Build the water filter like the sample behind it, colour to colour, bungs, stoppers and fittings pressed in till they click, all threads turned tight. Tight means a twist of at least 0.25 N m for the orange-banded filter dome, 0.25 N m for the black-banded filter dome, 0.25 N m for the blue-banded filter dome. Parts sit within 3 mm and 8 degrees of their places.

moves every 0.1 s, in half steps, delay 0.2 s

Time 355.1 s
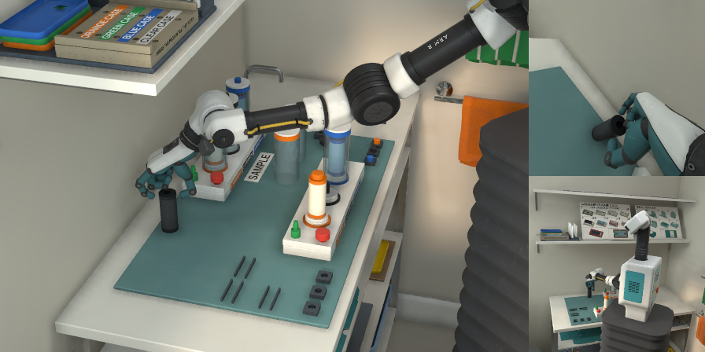C531 R451750639498600500400498494032t516515608i516579609m506543574r490541566l478540559e556691641

Rt501511500i501488500
Rt500502500i500500499
Rt500499499i501496498m500500499r500500499l501500499
Rt500504497i502493495m500500497r500500497l501500497
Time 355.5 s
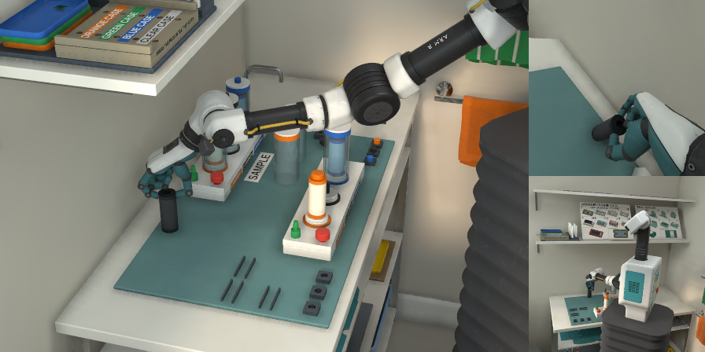C531 R451750639498600500400498494018t517523607i517569609m506543574r490541566l478540559e556691641

Rt500507497i502489496
R504492500i501491496m500500497r500500497
R506482496t500511497i501488496m500500497r500500497l500500498
R510468491i502488496m500500497l500500498
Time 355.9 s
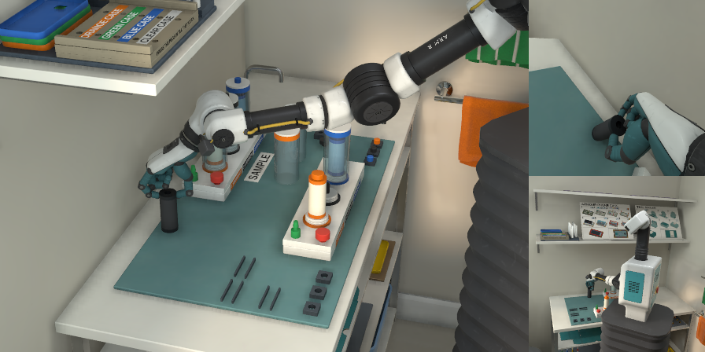C531 R451751639498600500400498494018t517523607i517569607m506543572r490540564l479540557e556691641

R522446475500498500500m500500497r500500497l500500498
R535428461500496500500t500511496m500500497r500500497l500501498
R545414448498494499500
R549410443498494499500m500500497r500501497l500501498
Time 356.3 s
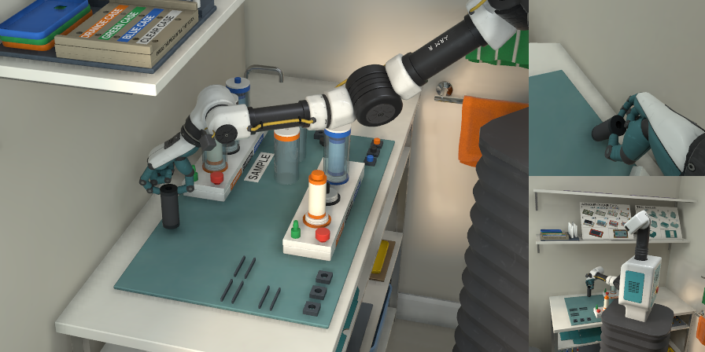C531 R452745637498600500400498494018t517523607i517568608m506544569r490540561l479540555e558693643

R551410440498494499500
R552410438498494499500m500500497l500501498
R548414441498494499500m500501498r499501499
R543422447498494499500
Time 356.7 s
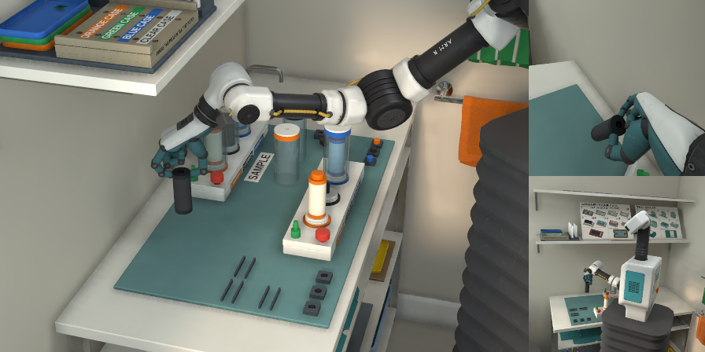C531 R462727625498600499401498489018t517523607i517568608m506544565r491541557l478541552e564698647

R534440458
R523460473m500501499r500501499
R512480488501498498500
R504490495
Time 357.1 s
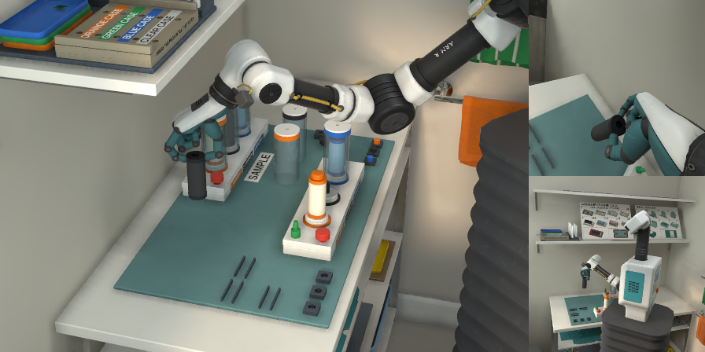C531 R470714615498600498401498486018t517523607i517568608m506545563r490542557l478542551e564699644

hold
hold
hold
B497499499
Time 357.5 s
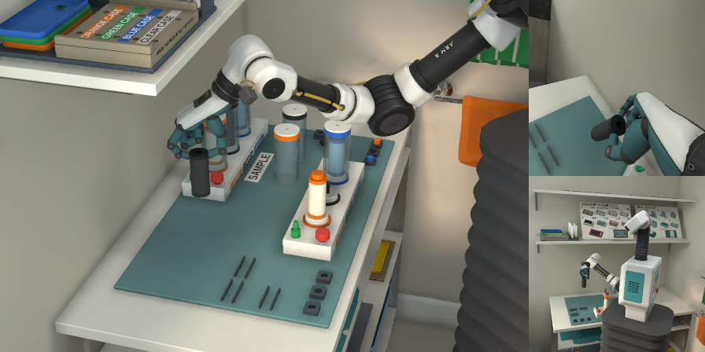C531 R470712614499600499401499486019t517523607i517568608m506545562r490542556l478542551e563698643

B489498495
B477495490
B465493485
B455491481
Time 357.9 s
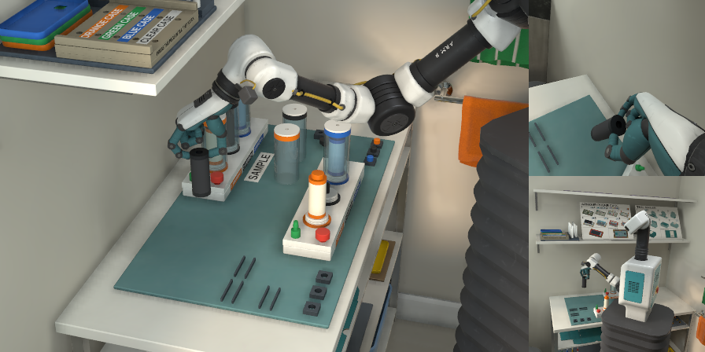C531 R472713617499600499401499486019t518523607i517568608m506545562r490542556l478542551e568698649

B447490477
B442489475
B442489475
B444489476
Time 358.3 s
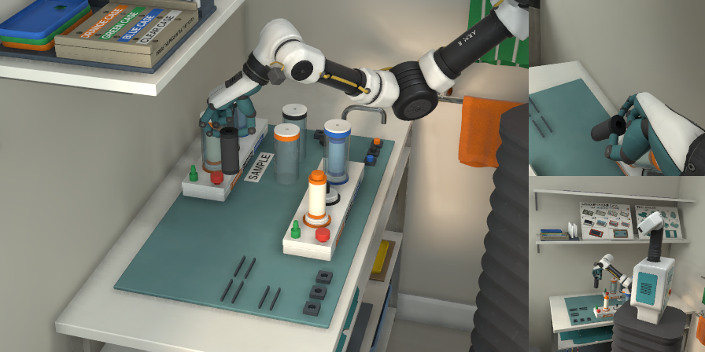C531 R490712644499600499400499493019t518523607i517568608m506545562r490542556l478542551e588698670

B448490477
B454491480
B463493484
R498498495500500500500 B473495488
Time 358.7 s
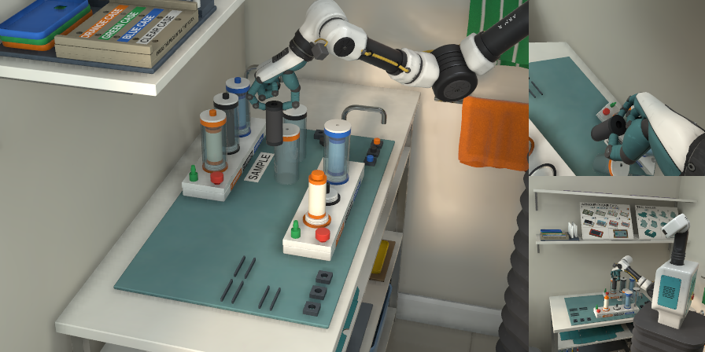C531 R512712671498600499400498500019t518523607i517568608m506545562r490542556l478542551e609698688

B486497493
hold
hold
hold
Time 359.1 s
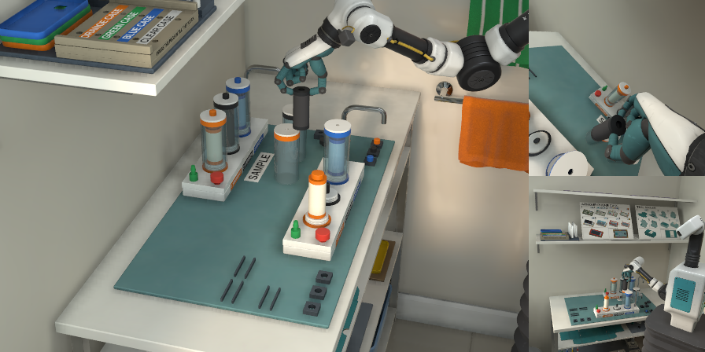C531 R522712682498600498400498503019t518523607i517568608m506545562r490542556l478542551e617698694

R504496502
hold
hold
hold
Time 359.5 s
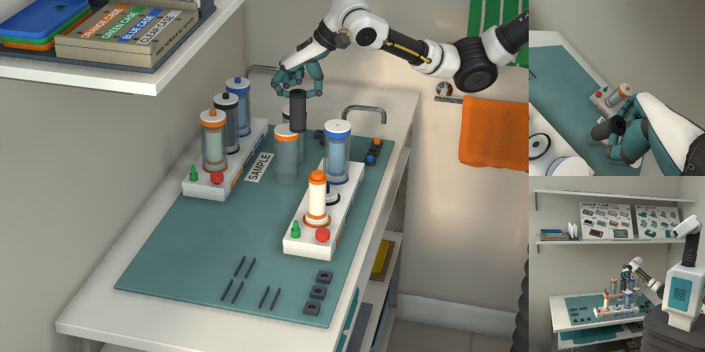C531 R520713681499600499400499503019t518523607i517568608m506545562r490542556l478542551e617698695

hold
hold
R497502483500494500500
R493510466500486500500
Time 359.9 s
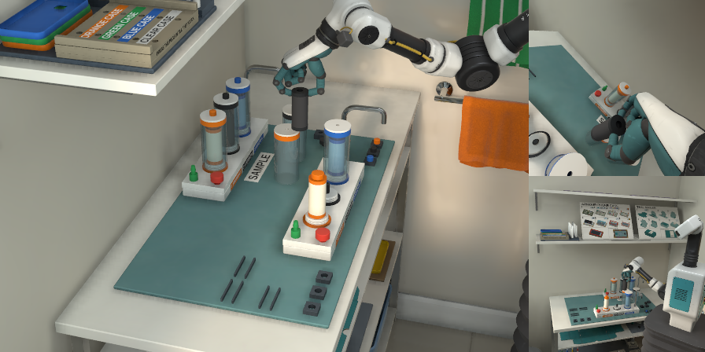C531 R520712682498600499400498503019t518523607i517568608m506545562r490542556l478542551e617698695

R493522438500472500500t499510496i502487494r500501500
R498532416500462500500
R515540408497452501500
R535542413497448501500
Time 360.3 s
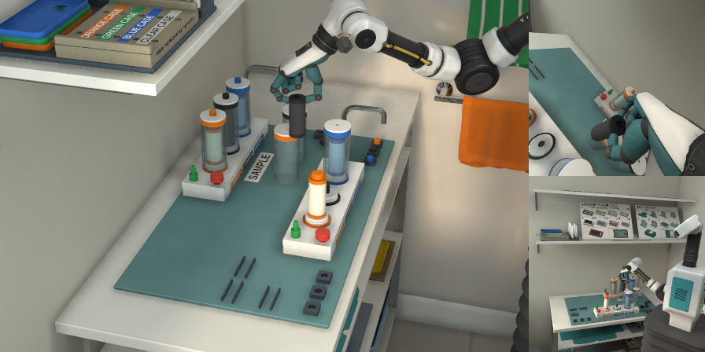C531 R519716673499600498401499490019t517523607i517568608m506545562r490543556l478542551e616700687

R561544427498450499500
R574538443500456500500
R569530463500466500500
R551520479498478499500
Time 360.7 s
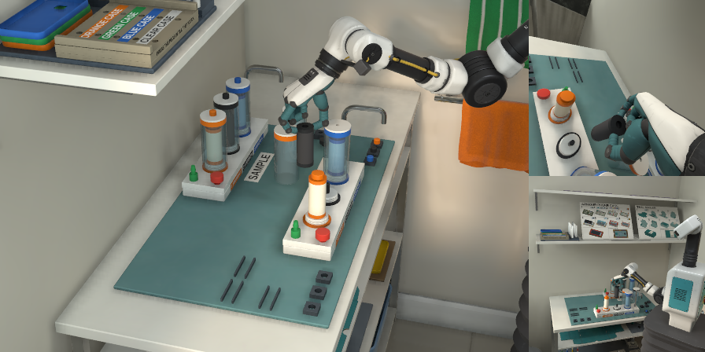C531 R526725657500600497410499457019t517523607i517568608m506545562r490543556l478542551e622705684

R526508490498488499500
hold
hold
hold
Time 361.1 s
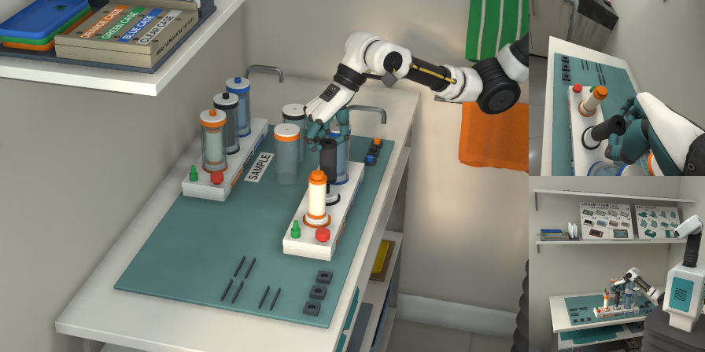C531 R535729653500600497417498445019t517523607i517568608m506545562r490543556l478542551e627708686

hold
hold
R502498501
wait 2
R503496499
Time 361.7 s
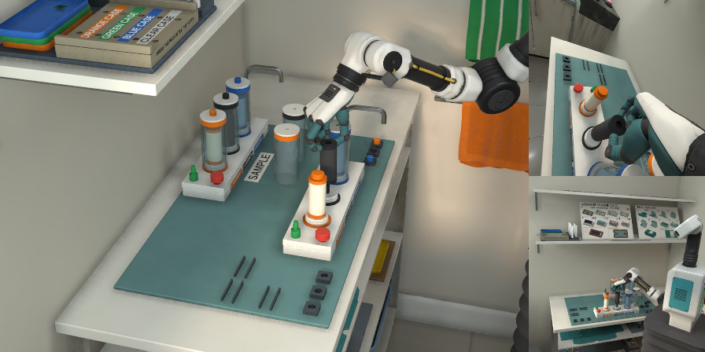C531 R535729653500600497417499445019t517523607i517568608m506545562r490543556l478542551e627708686

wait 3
R503498499503500503500
R504500500505500504500
R504504500505500504500
R504504500503500503500
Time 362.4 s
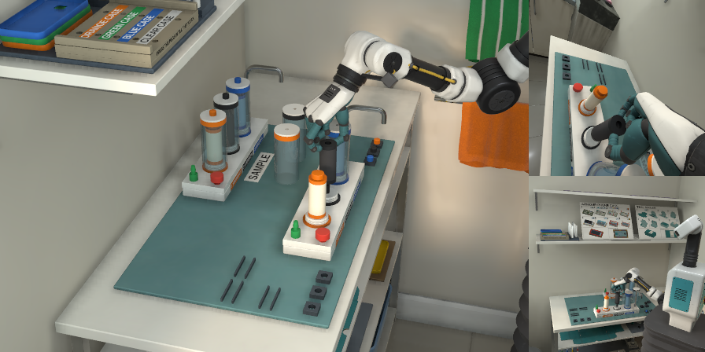C531 R535730653499600498417498445019t517523607i517568608m506545562r490543556l478542551e627708686

R503506497
R503508497
R503510499
R503510499
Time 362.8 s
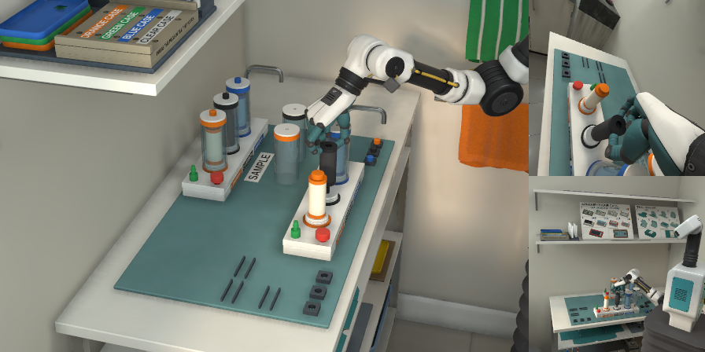C531 R535732653497600500417498445019t517523607i517568608m506545562r490543556l478542551e628709685

R503508499
R503508499
R503508499
R503508499
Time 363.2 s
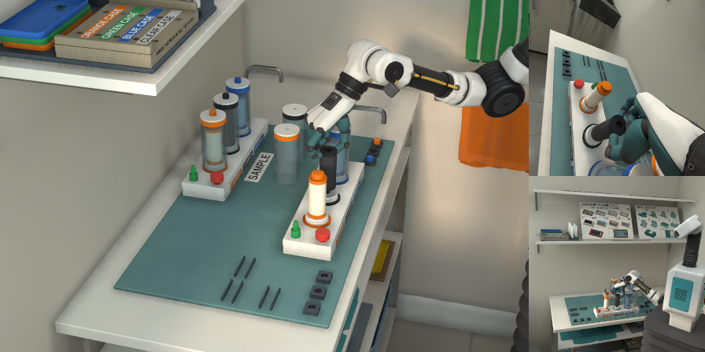C531 R535734654498600500417498445019t517523607i517568608m506545562r490543556l478542551e629709685

R503508499
R503506499
R503506499
R503504499
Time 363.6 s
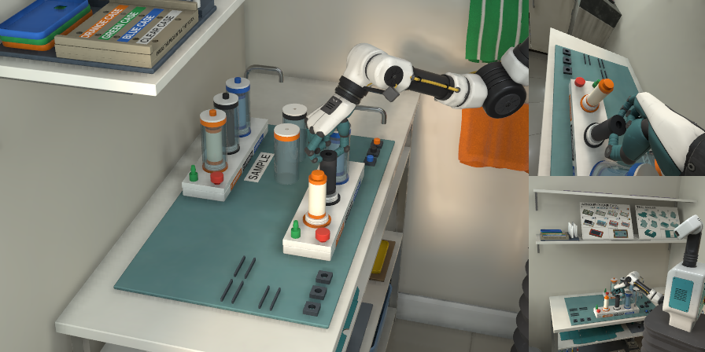C531 R535736654498600500417498445019t517523607i517568608m506545562r490543556l478542551e630710685

hold
hold
Rt498507498i502490496
Rt500503499i501496499
Rt500499500i500501500
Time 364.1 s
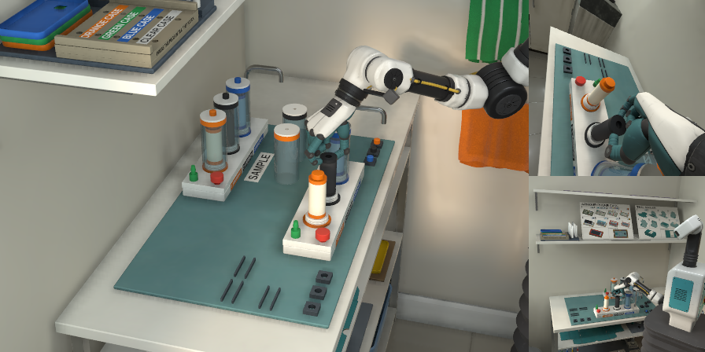C531 R535737654498600500417498445019t517523607i517568608m506545562r490543556l478542551e630710685

Rt500496500i499503500
Rt499494500i499505500
Rt497492501i499509499m500499505r500498503l500498504
Rt499496500i499507499m500498507r500499503l500499503
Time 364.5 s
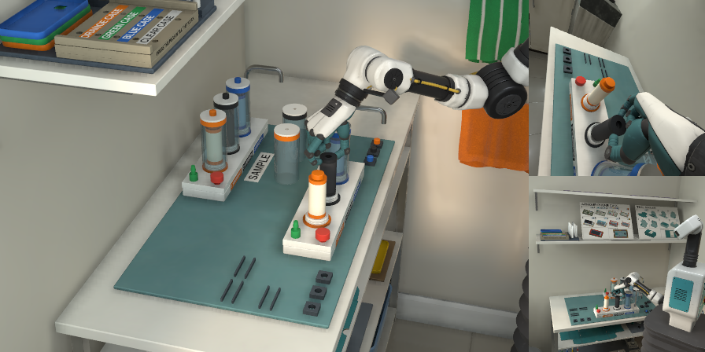C531 R535737654498600500417498445022t517521607i517571608m506545562r490543556l478542551e630710685

Ri500504499m500499508r500498506l501498506
R501494498t501501499m500499507
R503482499m500500505l500500503
R503466499r500500502l500500502
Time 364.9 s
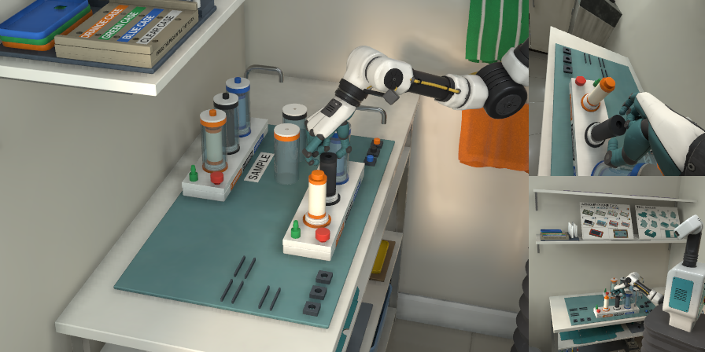C531 R535737654498600500417498445030t516516607i516578607m506544571r490541562l479539556e630710685

R502436505r500500502l500500502
R503412519
R505410548500498500500r500500502
R507422578500494500500
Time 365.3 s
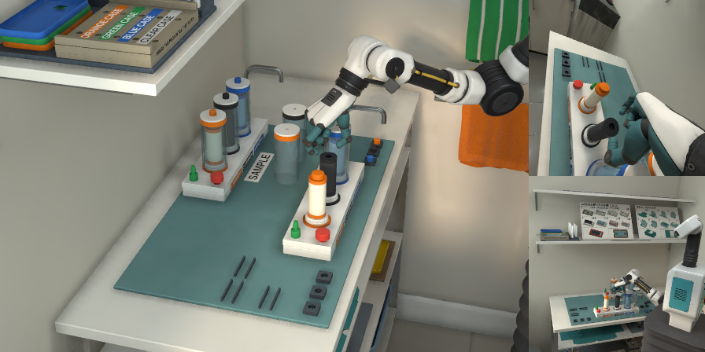C531 R535727655497600500417498445029t516517607i516578607m506544574r490541564l478539559e627708688

R507440602501492498500
R507458613501492498500r500499501
R508482615499492497500
R508502613498492499500
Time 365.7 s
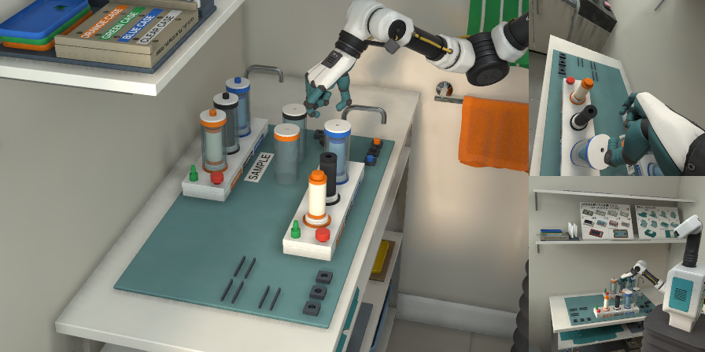C531 R536715674498600500419498441029t516517607i516578607m506544574r490541566l478539559e626696713

R508522609500492500500
R507538606500494500500
R505550605500494500500
R505552605500494500500
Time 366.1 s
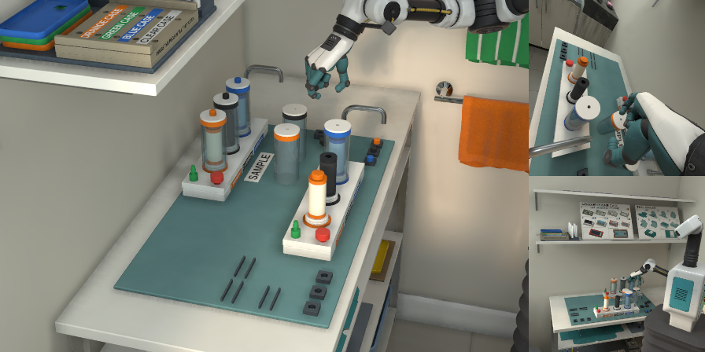C531 R537719696498600500422499437029t516517607i516578607m506544574r490540566l479539559e632677736

R505552601501494498500
R505550592501494498500
R504554579500494500500
R504560565500496500500
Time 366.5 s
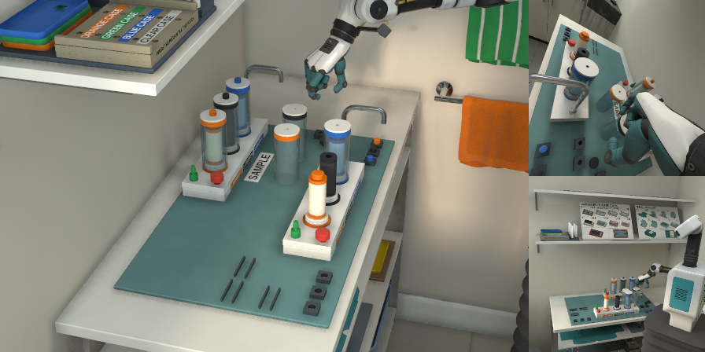C531 R538730717499600500425499434029t516517607i516578607m506544574r490540566l479539559e634670741

R504576550500496500500
R505592533
R505602518
R503598508
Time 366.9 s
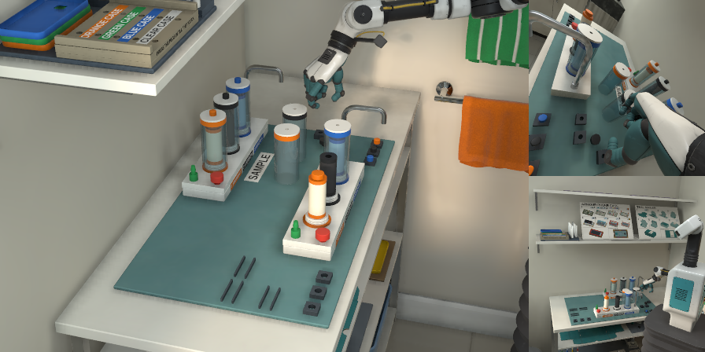C531 R538745728499600499427498432029t516517607i516578607m506544574r490540566l479539559e632679735

R502574501
R502546501
R502520501
hold
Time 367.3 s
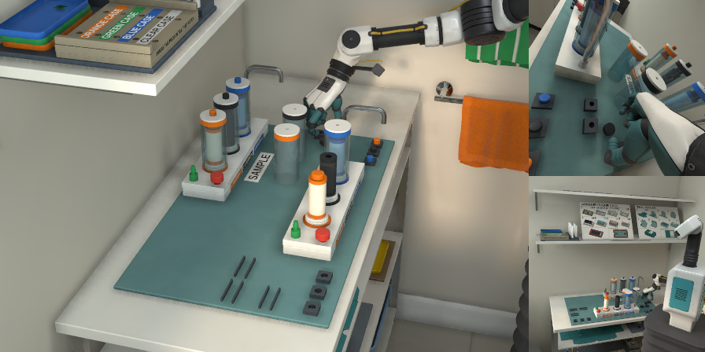C531 R538761729499600499427499432029t516517607i516578607m506544574r490540566l479539559e626687725

hold
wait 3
R503494497
hold
hold
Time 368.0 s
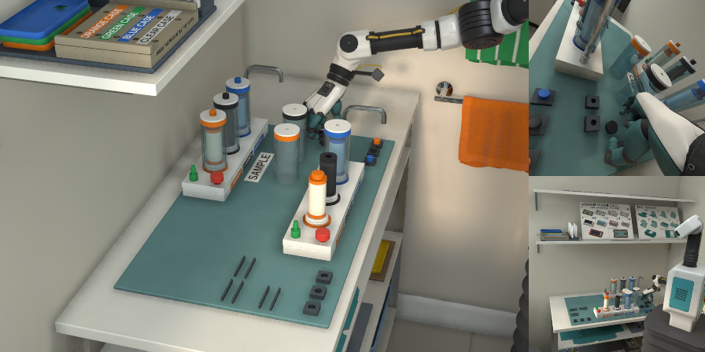C531 R538762730499600499427499432029t516517607i516578607m506544574r490540566l479539559e626687724

R503494497
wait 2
R502500496501498498500t500505500i500495500
R501504498
R502510496
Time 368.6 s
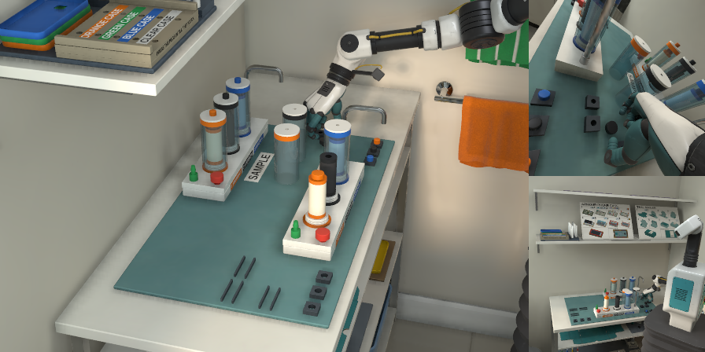C531 R538762729499600499427499432029t516517607i516578607m506544574r490540566l479539559e626687724

R503516497t501507498i501493498m500500499r500500499l500500499
R502514496t501500500i500499500m500500501r500501500l500500501
R503510497t500505499i501492498m500500499r500501499l500500499
Rt500497501i500503501m500500501r500500501l501500501
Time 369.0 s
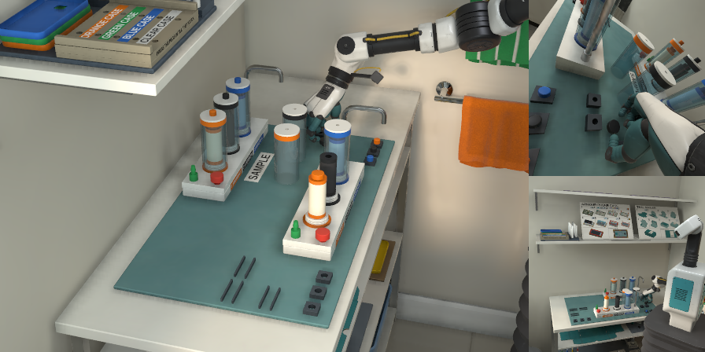C531 R538765730500600499428499431019t517524606i517571607m506544573r490540566l478539559e622688720

hold
hold
hold
hold
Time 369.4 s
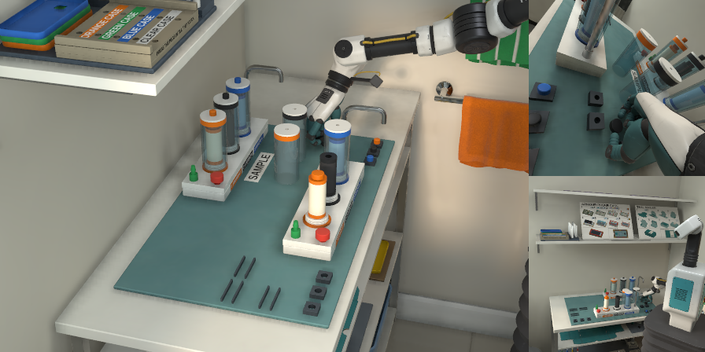C531 R538767729500600499428499431020t517522607i517572607m506543574r490540566l479539560e622688719

Rt501512500i501488501
hold
Rt500508500i500494500
Rt500500498i500501498m500500499r500500499l500500499
R503496497t500502497i500498496m500500497r500500497l500500497
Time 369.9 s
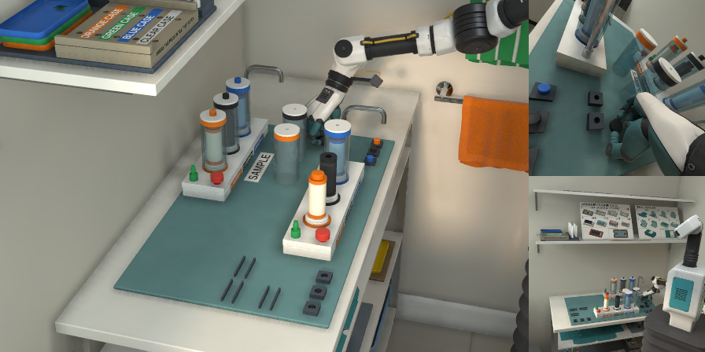C531 R538767729500600499428499431010t517529607i518565609m506544574r490540567l479539560e622688719

Rt500504497i501495497
R503488497t500504498m500500497r500500497
R503476497t501506499i501494499m500500497r500500497l501500498
R504452495t501506498m500500497l501501498
